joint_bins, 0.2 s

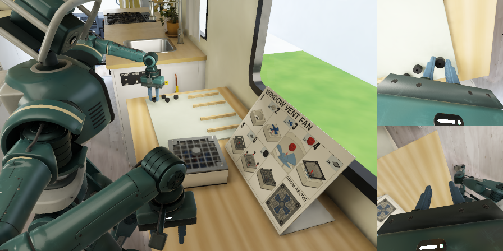R joints 81 97 -71 128 -82 97 -58, 294 -397 1028, 0 2 -100, -100 2 0, 43. L joints 81 99 -96 114 85 -76 82, 307 476 907, 0 -1 -100, -91 41 -1, 24. Torso joints 411. Base. Camera 281 -722 1543, 14 81 -56, 99 -17 0

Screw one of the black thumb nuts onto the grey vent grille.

128 128 128 128 128 128 128 99 132 123 140 146 131 112 150 33 128 128 128 128
